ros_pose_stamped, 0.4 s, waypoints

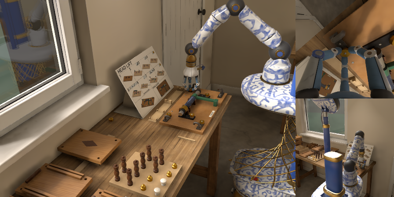R 519 122 41, 1 0 -100, -44 90 0, 19, tips 0 -17 145, 17 9 146, -15 8 145. Base. Camera -78 1719 893, 43 -77 -47, -88 -47 -5
pose: {position: {x: 0.5193, y: 0.1219, z: 0.0408}, orientation: {x: -0.224, y: 0.974, z: 0.000, w: 0.003}}
gripper: {position: 0.0194}
thumb: {thumb_x: 0.0000, thumb_y: -0.0171, thumb_z: 0.1447}
index: {index_x: 0.0168, index_y: 0.0090, index_z: 0.1456}
middle: {middle_x: -0.0149, middle_y: 0.0081, middle_z: 0.1449}
base: {forward: 0.0000, left: 0.0000, turn_left: 0.000}

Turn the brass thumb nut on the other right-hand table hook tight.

pose: {position: {x: 0.5194, y: 0.1219, z: 0.0415}, orientation: {x: 0.249, y: 0.968, z: 0.002, w: 0.000}}
gripper: {position: 0.0048}
thumb: {thumb_x: 0.0000, thumb_y: -0.0107, thumb_z: 0.1419}
index: {index_x: 0.0035, index_y: 0.0023, index_z: 0.1389}
middle: {middle_x: -0.0043, middle_y: 0.0026, middle_z: 0.1393}
